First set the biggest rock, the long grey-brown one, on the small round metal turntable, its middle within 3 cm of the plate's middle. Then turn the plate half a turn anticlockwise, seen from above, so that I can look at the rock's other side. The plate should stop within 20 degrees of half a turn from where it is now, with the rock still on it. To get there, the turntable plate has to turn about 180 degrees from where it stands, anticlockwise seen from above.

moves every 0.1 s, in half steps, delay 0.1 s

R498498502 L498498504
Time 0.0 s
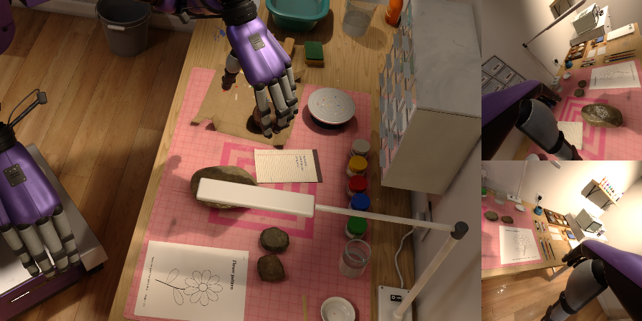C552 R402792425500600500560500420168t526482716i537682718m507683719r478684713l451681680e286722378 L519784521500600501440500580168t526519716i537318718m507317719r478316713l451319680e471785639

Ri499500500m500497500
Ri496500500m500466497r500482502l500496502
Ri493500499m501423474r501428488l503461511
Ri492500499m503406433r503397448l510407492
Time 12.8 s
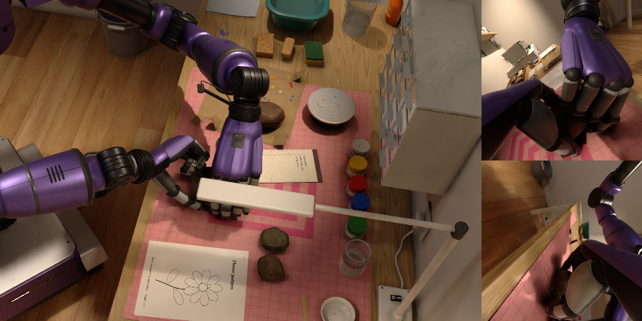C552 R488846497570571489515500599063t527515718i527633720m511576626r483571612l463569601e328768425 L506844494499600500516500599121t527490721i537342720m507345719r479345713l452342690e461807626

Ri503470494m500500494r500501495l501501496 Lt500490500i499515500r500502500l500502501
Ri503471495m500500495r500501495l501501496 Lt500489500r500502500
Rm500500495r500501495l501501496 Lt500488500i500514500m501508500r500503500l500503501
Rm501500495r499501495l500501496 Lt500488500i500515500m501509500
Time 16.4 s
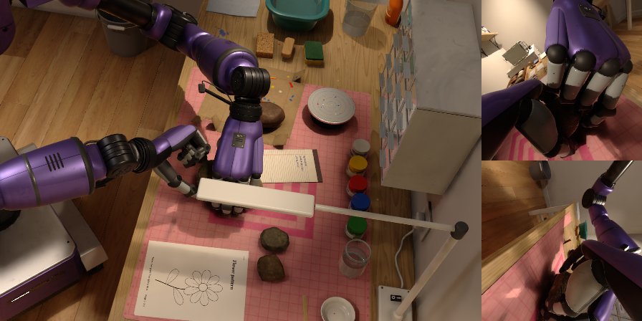C552 R489835497569572489515501599054t531524718i529630720m511579609r482575598l461574589e330761424 L506845494499600500516500599096t526481718i537358718m507359719r478357712l452359691e461807626

Li501506502r499508501
hold
R502484498
Lm500510498r500506500
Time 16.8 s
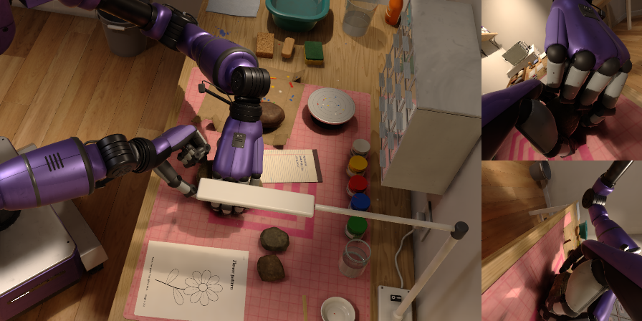C552 R489835497569572489515501599054t530524718i529629720m511579609r482575598l461574589e330760424 L506845494499600500516500599097t527480718i538354720m507359719r476358714l452359691e461807626

Li500509501
hold
hold
hold
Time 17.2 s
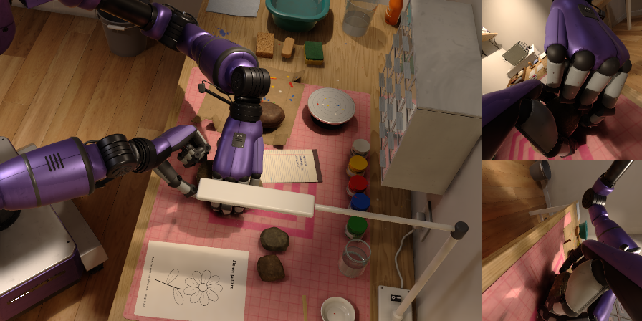C552 R489835497569572489515501599054t530524718i529630720m511579609r482575598l461574589e330760424 L506844494499600500516500599097t527480718i538353721m507359719r476358714l452359691e461807626

R492488504500500500500
hold
hold
Rt500527496i501472494
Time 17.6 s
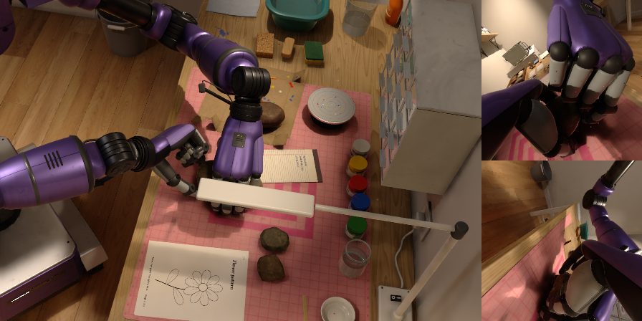C552 R488835497568572488515502599050t529526718i529625719m511579609r482575598l461574589e330760424 L506845494499600499516501599098t527480718i538353721m507359719r476358714l452359691e461808627

hold
R506496498t500518498i501482497
R506496498t500503500i501496499l501500500
Rt500498500i501501500l500500501
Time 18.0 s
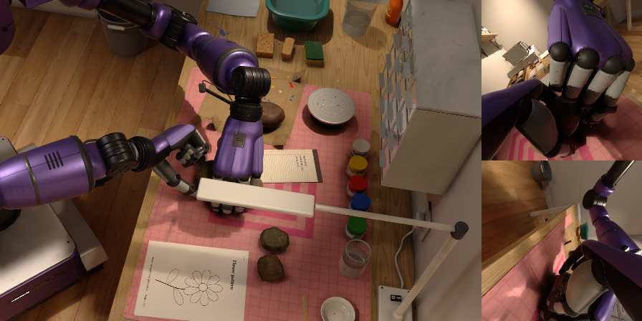C552 R488835497568572488514502599049t530527718i528625720m511579609r482575598l461574589e330760424 L506845494499600499516501599098t527480717i539353721m506359719r475358714l452359691e461808627

Rt499497500i500502500r501500500l499500500
Rt499495500i499503500
Rt499494500i499506500m500499502r501499502l500499501
Rt498487500i498519500m500499510r500499503l500500505
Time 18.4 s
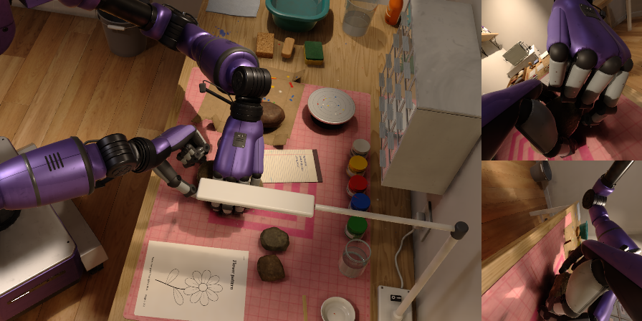C552 R489835497569572489514502599056t529523718i529630720m511579609r483575598l460574589e330760424 L506845494498600499516501599098t527480718i539353721m506359719r475358714l452359691e461808627

Rt497482500i497530499m500496513r500497511l501498506
Rt498479500i498533498m500497513r500498508l502496510
Rt499488500i499517499m500500510r500499505l501497506
Rt500496500i500503500m500501507r499499504l501499503
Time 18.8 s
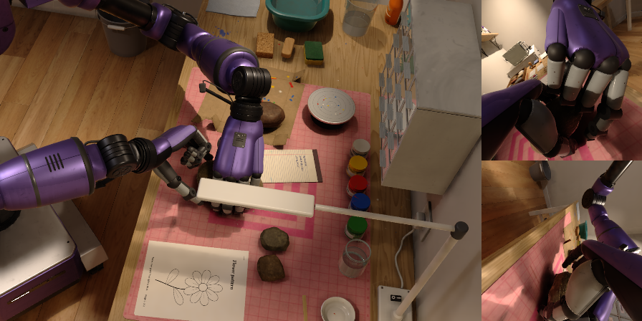C552 R489835497569572489515501599092t527502718i526664719m511575624r483572608l462570598e330761424 L506845494498600499516501599098t527480718i539353721m506359719r475358714l452359691e461808627

Rl501500503
Rr499500504
Rm500500501r500500504l501500503
Rr500500504l501499502
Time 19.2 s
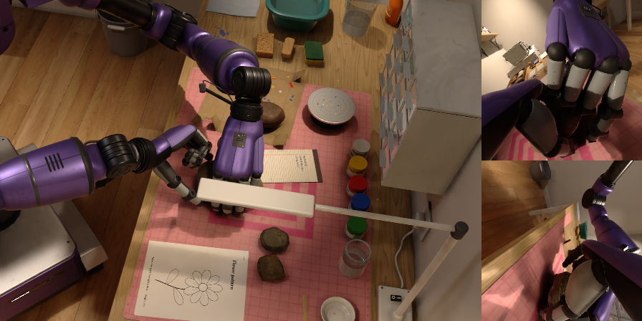C552 R489835497569572489515501599093t527501718i527663719m511576629r482571612l462569602e330761424 L506845494498600499516501599098t527480718i539353721m506359719r475358714l452359691e461808627

hold
R494494502l501499501
R490484501500502496500
R482472501
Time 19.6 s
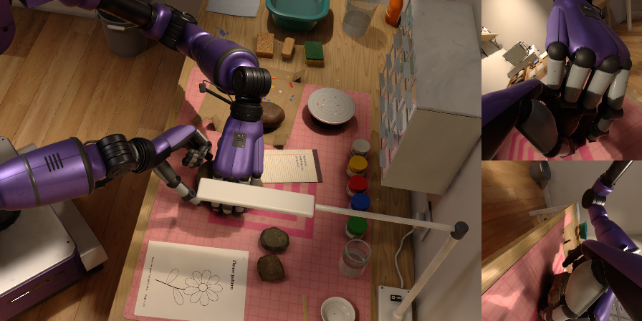C552 R489835497569571489515501599093t527501718i527663719m511576630r483571615l463568604e329760424 L506845494498600499516501599098t527480717i539353721m506359719r475358714l452359691e461808627

R466462502
R450456501e474494461
R432458492500500502500e461516452 L496492504
R421464484e449522443 L496490504
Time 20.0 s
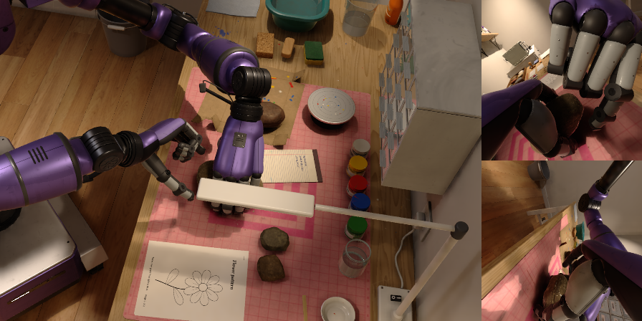C552 R481827497571570488516501599093t527501718i527663719m511576630r483571615l463568604e326755416 L506845494498600499516501599098t527480718i539353721m506359719r475358714l452359691e461808627

R415472473e443514437 L496486504
R412482467e439506435 L496482504
R412492461e437506439 L496478504
R414496461e437506445 L496474502
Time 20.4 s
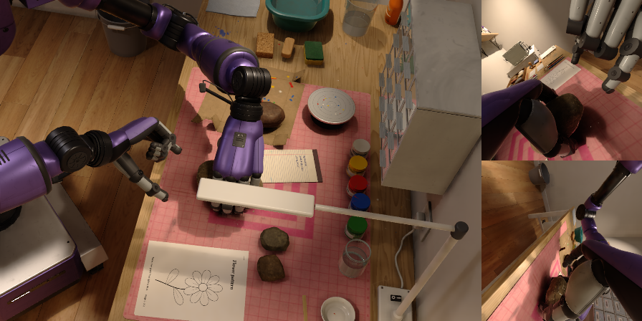C552 R463822491571569488516500599093t527501718i527663719m511576630r483571615l463568604e313755401 L506845494498600499516501599098t527480718i539353721m506359719r475358714l452359691e461808627

R422498464e442504453 L496470502
R433498470e450504461 L498468502
R447498477e463502472 L498468500
R459498486e473500481
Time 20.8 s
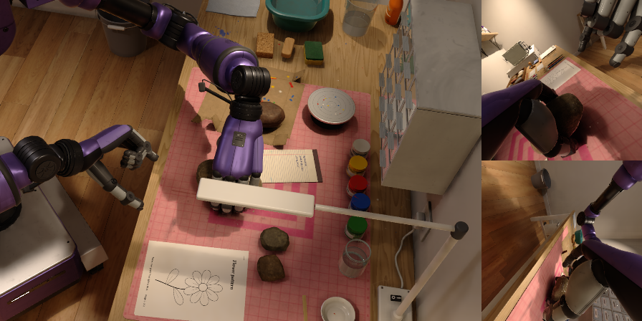C552 R449821484571569489516500599093t527501718i527663719m511576630r483571615l463568604e299756389 L506844495498600500516501599098t528481718i539353721m506360719r476359714l452359691e461807627

R478498493e490498493
R492498500e502498502 Li500508501
hold
Li500508501
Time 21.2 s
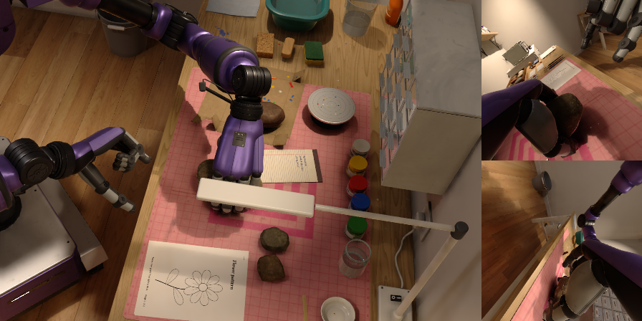C552 R445821481570570489516500599093t527501718i527663719m511576630r483571615l463568604e295755386 L506843494498600500516500599099t528481718i539353721m507360720r476359714l452359691e461807626

Li500508501
Li500508501
R492496504
R492496506
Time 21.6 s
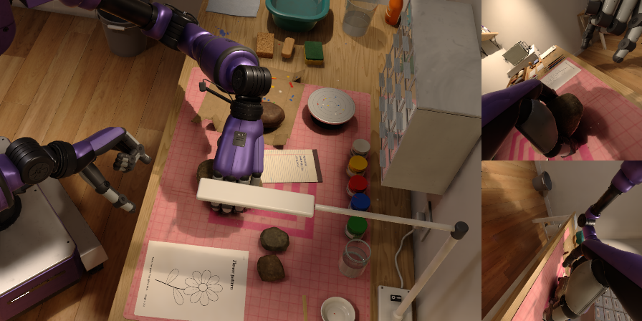C552 R445821481570571488516501599093t527501718i527663719m511576630r483571615l463568604e296755387 L506844494498600500516500599099t528481718i539351722m507360720r476359714l452359691e461807627

hold
R494498504
hold
hold
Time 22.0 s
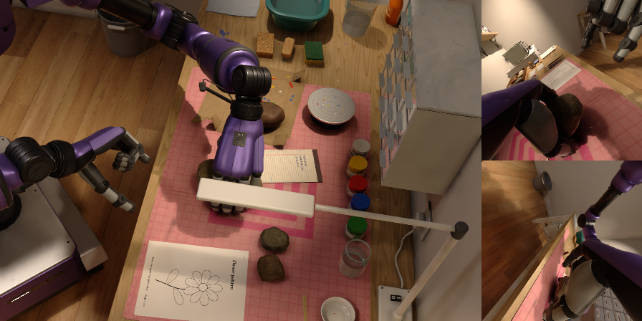C552 R444821481570571488516501599093t527501718i527663719m511576630r483571615l463568604e296755387 L506844494498600500516501599099t528481718i539351722m507360720r476359714l452359691e461807627

R496490504e496530506 L498468502e517484481
R496478504e487558515 L498456502e521462489
R494462504e485562525 L498438502e522442493
R494448504e486550531 L498404502e526424491
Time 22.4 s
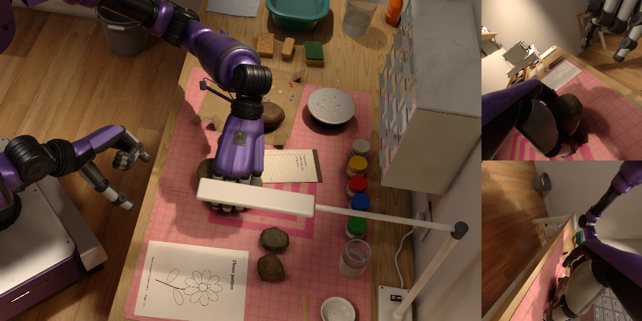C552 R444819481569571489515500599093t527501718i527663719m511576630r483571615l463568604e295760388 L506841494498600500516500599099t529481718i539351722m507360720r476359714l452359691e463804627

R496440504e490536534 L496396504e527422489
R496448504e492520530 L498412504e519432489
R496454504e495508526 L496436504e513444487
R498460504e495504526 L498444504e511452485
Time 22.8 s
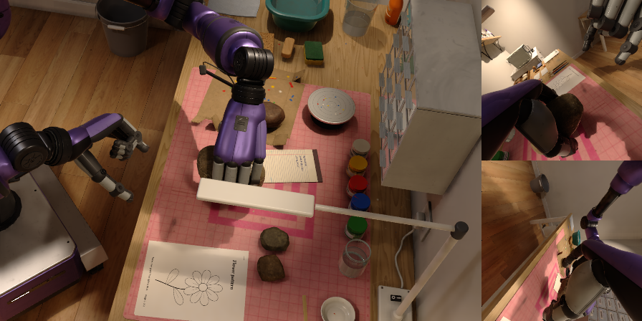C552 R444808481569571489515500599093t527501718i526663719m511576630r483571615l463568604e292766393 L506827494498600500516500599100t529481718i539351722m507360720r476359714l452359691e466788630

R498458504e497502526 L500436502e511450483
R496456506e495500526 L496432502e511448481
R494454506e495498528 L494432504e513446483
R496458504e494502530 L496438504e511446485
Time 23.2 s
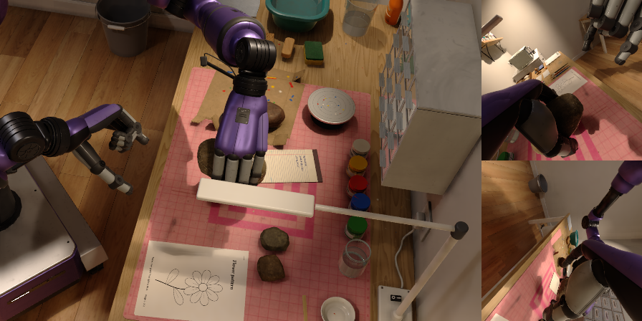C552 R444799481570571489515500599093t527501718i527663719m511576630r483571615l463568604e291766398 L506818494498600500516500599100t529481718i539351722m507360720r476359714l452359691e467777631

R496468502e494506532 L498448504e509450484
R496484504e494518532 L496462504e505472482
Re497520522 Le505494480
Le507504478
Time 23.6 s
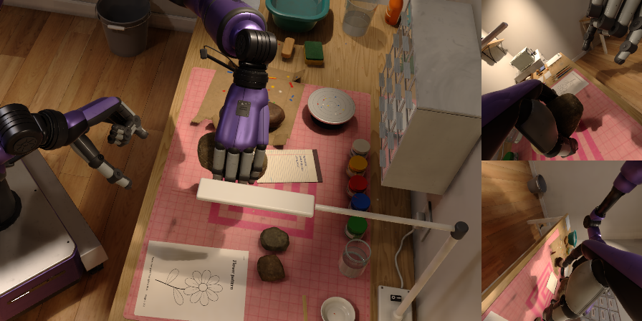C552 R444794481569571489515500599093t527501718i526663719m511576630r483571615l463568604e290767405 L506813494498600500516500599100t529481718i539351722m507360720r476359714l452359691e467767633

L498476502e509502476
Le509500474
hold
hold
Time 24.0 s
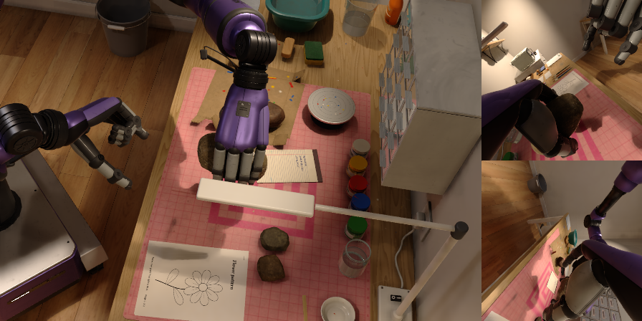C552 R444794481570571488516501599093t527501718i527663719m511576630r483571615l463568604e290768406 L506814494498600500516501599100t529481718i539351722m507360720r476359714l452359691e467767634

L503478512500500494500
L511478523
L518476533500500494500
L524476539
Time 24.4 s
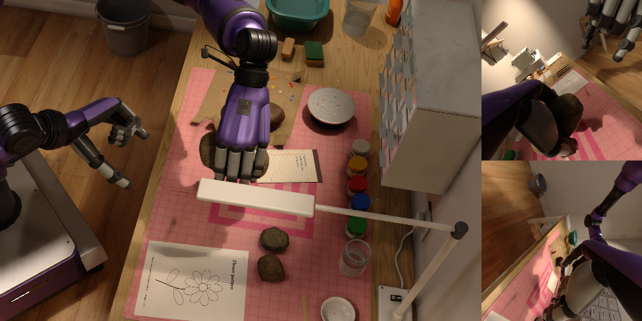C552 R444794481570571488516501599093t527501718i527663719m511576630r483571615l463568604e290768406 L508814497499600500516500599100t529481718i539351722m507360720r476359714l452359691e467767635

L530480548500500494500
L533482552
L539482562502500494500
L546480569502500494500
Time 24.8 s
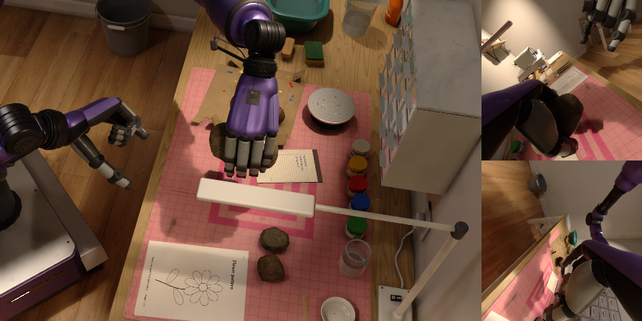C552 R444794481570571488516501599093t527501718i527663719m511576630r483571615l463568604e290768406 L515814505501600498516501599100t529481718i539351722m507360720r476359714l452359691e465764642

L552482575502500494500
L554482581504500494500
L556484585504500492500
L556484583504500492500
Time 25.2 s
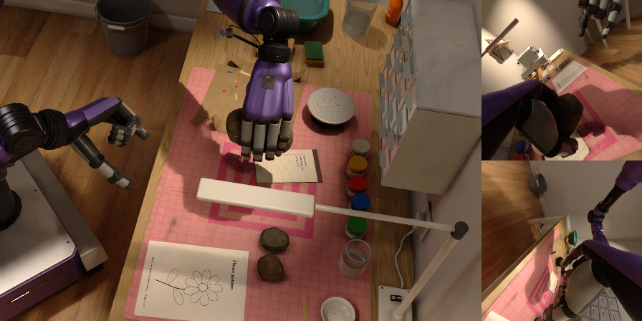C552 R444794481570571488516501599093t527501718i527663719m511576630r483571615l463568604e290768406 L526815520504600497517503599100t529481718i539351722m507360720r476359714l452359691e463760651

L556484583506502492500
L556484583
L556482581508500494500
L554482581508500492500
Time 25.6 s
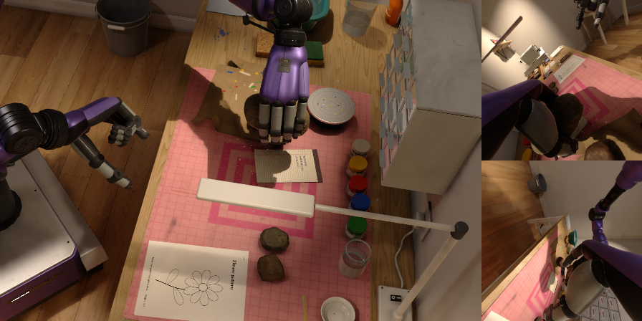C552 R444794481570571488516501599093t527501718i527663719m511576630r483571615l463568604e290768406 L542817540507600496517503598100t529481718i539351722m507360720r476359714l452359691e460758658

L554482579506500492500
L558482577506500492500
L562482573506500492500
L568480570
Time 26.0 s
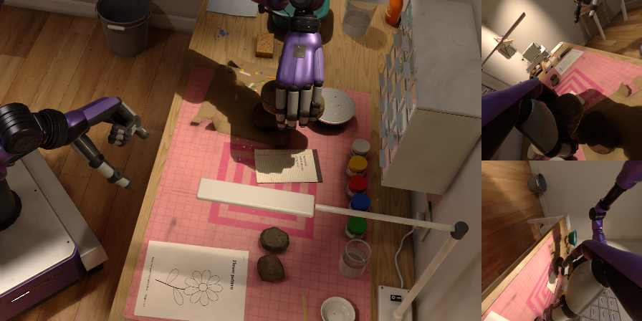C552 R444794482570571488516501599093t527501718i527663719m511576630r483571615l463568604e290768406 L555819556510599495518503598100t530481718i539351722m507360720r476359714l452359691e460756660

R494496502 L571478562506500492500
L573478554e553466447
L566476542e551462447
L558474533e549466445
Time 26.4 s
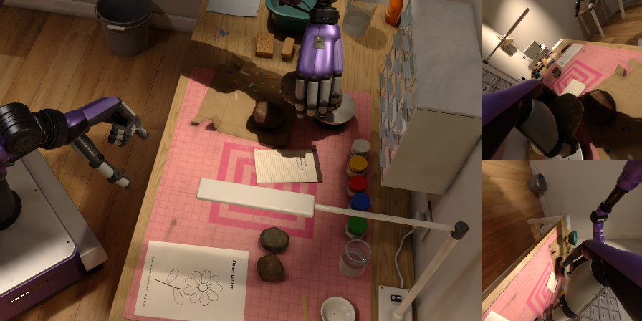C552 R444794481570571488516501599093t527501718i527663719m511576630r483571615l463568604e290768405 L570821567511599495519503598100t530481718i539351722m507360720r476359714l452359691e465753654

L551474529507498490500e543474446
L547476529e537484442
L543480528e535492436
L537484524e531492438
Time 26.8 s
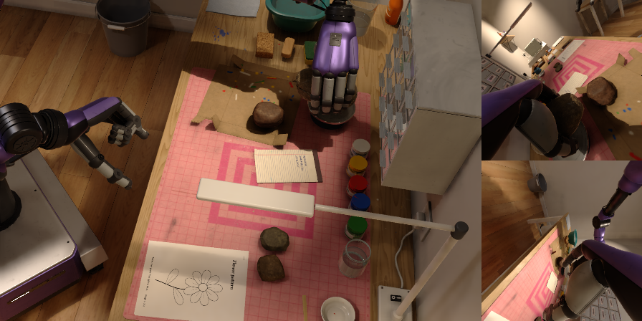C552 R444794482570571488516501599093t527501718i527663719m511576630r483571615l463568604e290768406 L583823574511599496519502598100t530481718i539351722m507360720r476359714l452359691e473749643

L527484517e529490443
L519480513e525486453
L508474508e520488465
L500472504e513492479
